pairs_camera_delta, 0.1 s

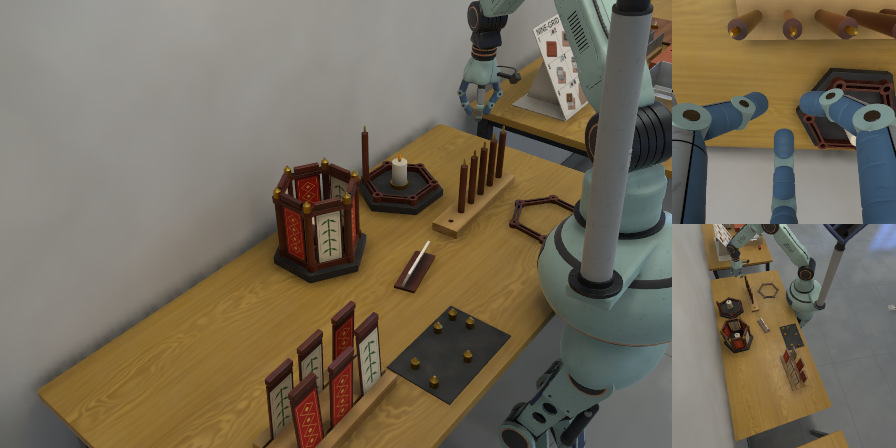R 364 -287 1805, 3 81 59, -93 24 -28, 30, tips 0 -23 146, 20 11 146, -20 11 146. Base. Camera 1069, -4 -81 -59

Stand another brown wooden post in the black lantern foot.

position x=+47 y=+6 z=+5 grip=+1 thumb thumb_x=+0 thumb_y=+0 thumb_z=+0 index index_x=+0 index_y=+0 index_z=+0 middle middle_x=+0 middle_y=+0 middle_z=+0 | base forward=+0 left=+0 turn_left=+0.0
